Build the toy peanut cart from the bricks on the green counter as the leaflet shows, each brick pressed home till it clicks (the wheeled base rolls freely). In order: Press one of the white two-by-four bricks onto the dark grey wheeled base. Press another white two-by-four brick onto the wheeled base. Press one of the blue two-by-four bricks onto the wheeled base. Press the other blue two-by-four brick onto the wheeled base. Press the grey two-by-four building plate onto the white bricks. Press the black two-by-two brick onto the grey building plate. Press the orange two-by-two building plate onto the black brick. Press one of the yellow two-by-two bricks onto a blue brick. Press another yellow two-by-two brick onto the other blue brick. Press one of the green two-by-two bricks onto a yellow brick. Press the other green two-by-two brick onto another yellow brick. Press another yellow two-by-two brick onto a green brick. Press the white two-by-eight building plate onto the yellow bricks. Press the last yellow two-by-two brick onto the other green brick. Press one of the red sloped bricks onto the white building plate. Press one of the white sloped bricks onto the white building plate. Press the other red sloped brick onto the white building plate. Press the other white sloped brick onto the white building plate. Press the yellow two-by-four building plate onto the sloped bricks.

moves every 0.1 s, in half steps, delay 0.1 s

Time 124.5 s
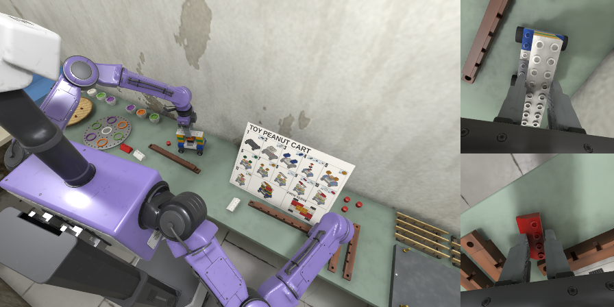C552 R579718306500600500430500572023e513666255 L451696431501600501515499599031e382599406

hold
hold
R498498501 L498496501
R497480499 L498486501500498500500
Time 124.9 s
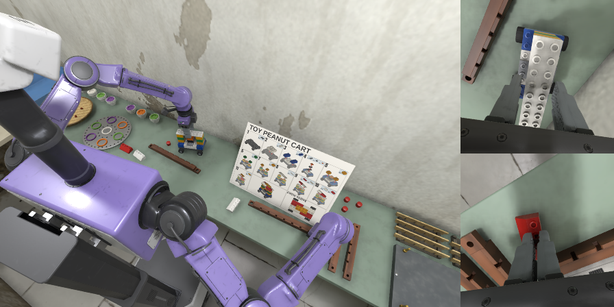C552 R580718306500600500430500572009e513666255 L451696431500600500515500599042e382599406

R498456501 L498474501500490500500
R497418503500496500500e513470489 L496470499500462500500e497478490
R490388509500492500500e520458490 L492472501500432500481e501470483
R471374534500482500500e527448491 L488476502500406500500e507466477
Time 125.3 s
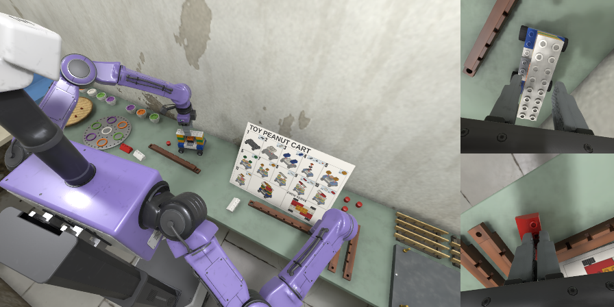C552 R579708307500600500429500571009e514663253 L451692431500600500502500600042e382597405

R451378562498472501500e535440497 L486480502500392500500e512462471
R429396588498464501500e540440508 L484482503500384500500
R415412603499458503500e546444519 L482486504500382500500
R408430613501454502500e550450532 L482488504500382500500
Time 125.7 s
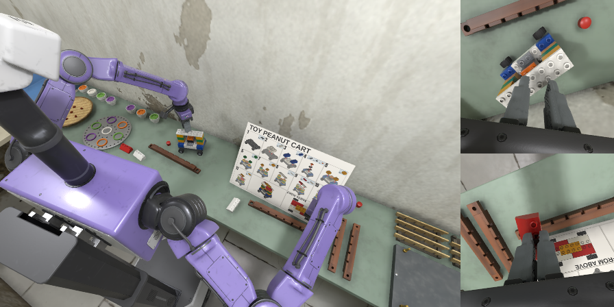C552 R571688318501600500419501558009e519653252 L448688432500600500440500580023e383590400

R403440617501452502500e554454546 L482488504500382500500
R402446620501452502500 L482488504498382501500
R402448620501454502500 L480488504499384498500
R403450617501460502500 L480490504500388500500
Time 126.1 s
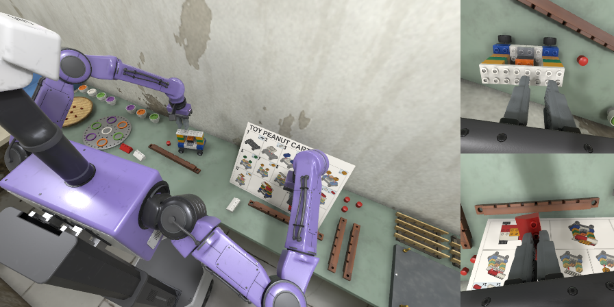C552 R554677339501600500405501532009e529644259 L445686432500600500402500520023e387585394

R407452611501466502500 L478490505500396500500
R425462589501476502500 L480492504500418500500
R447474563501484502500 L484492503500444500500
R471486534 L492496501500470500500
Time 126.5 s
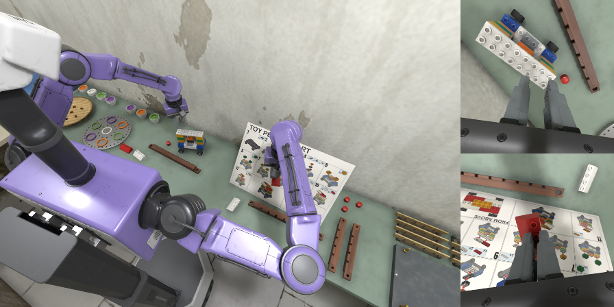C552 R540669357500600499401500513009e539633274 L441685433500600500408500461023e390581388

hold
hold
hold
hold
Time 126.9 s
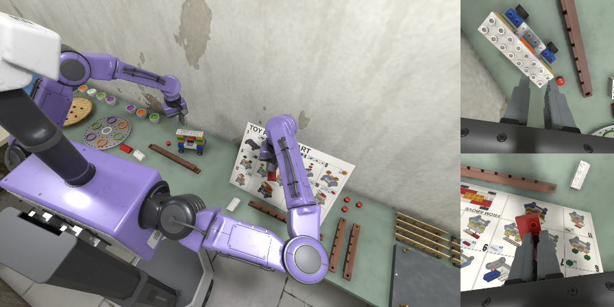C552 R537668360499600500401500511009e541631278 L441684433500600500412500453023e391580387

B500500501
B496500508
B490500523
R497498499 B483499539
R493496498501498497500 L493498498 B477499551
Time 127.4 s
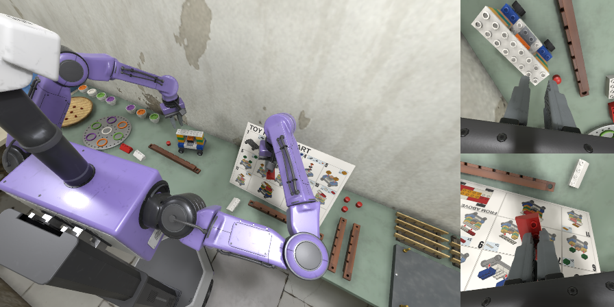C552 R535668363499600500400499508009e541631280 L437684433500600500413500451023e388580384

R494496500 B473499558
B471499563
R500500500 L499498498 B470498567
B471499565
